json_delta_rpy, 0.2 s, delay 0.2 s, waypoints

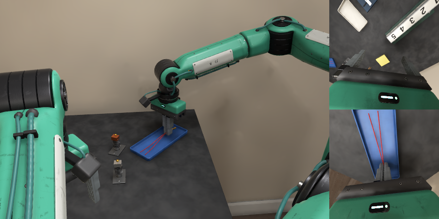R 648 22 26, 0 0 -100, 99 11 0, 1. L 399 500 215, 0 0 -100, 0 100 0, 110. Camera 45 606 603, 63 -59 -51, -69 -73 0

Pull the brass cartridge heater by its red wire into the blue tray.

{"right": {"position": {"x": 0.3, "y": -0.4, "z": -6.5}, "rotation": {"roll": 0.0, "pitch": -0.2, "yaw": 0.3}, "grip": 0.00}, "left": {"position": {"x": -0.2, "y": -0.2, "z": 0.2}, "rotation": {"roll": 0.1, "pitch": -0.1, "yaw": 0.0}}}
